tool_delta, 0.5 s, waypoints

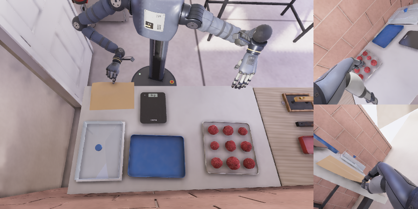R -250 981 577, -17 64 -75, -13 -77 -63, 0, tips 14 41 125, 17 52 126, 6 44 68, -10 41 61, -22 40 55. L 446 700 463, 0 100 0, 25 0 97, 96, tips 15 12 123, 21 -106 124, 4 -106 125, -13 -107 122, -28 -104 102. Base. Camera 1001, 5 92 39, 100 -5 0

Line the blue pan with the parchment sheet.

R513601493521500501500t502506498i500495498m500500500r500500501l500500500 L500500500 B500500500
